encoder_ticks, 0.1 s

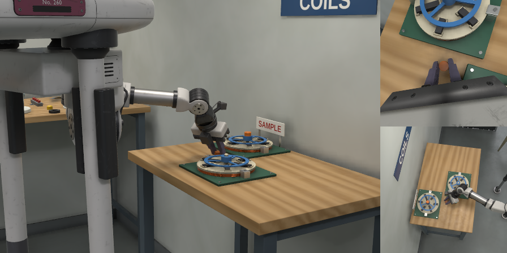R joints -63 95 95 109 117 65 -63, 834 91 18, 57 8 -82, 15 -99 1, 23. Torso joints 579. Base. Camera -518 -915 441, 75 63 -20, 64 -77 0
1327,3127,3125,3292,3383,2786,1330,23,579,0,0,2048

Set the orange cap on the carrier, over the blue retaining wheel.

1319,3146,3100,3319,3359,2803,1331,0,579,0,0,2048
